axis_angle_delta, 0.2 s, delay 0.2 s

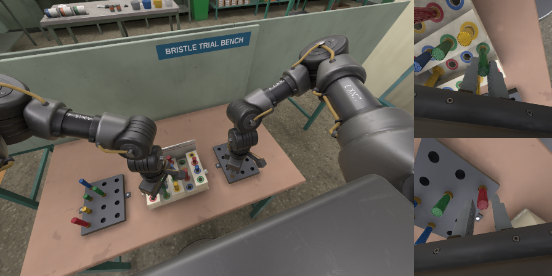R 382 -237 82, 0 0 -100, -74 67 0, 27. L 386 50 107, -1 0 -100, -76 64 1, 16. Base. Camera 121 -26 689, 58 -21 -79, -34 -94 0

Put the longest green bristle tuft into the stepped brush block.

right position: 0.0 0.0 -1.0
left position: 0.0 0.0 -0.2; rotation: -0.77 -0.57 0.30 0.1; gripper: 0.0
base: 0.0 0.0 0.0
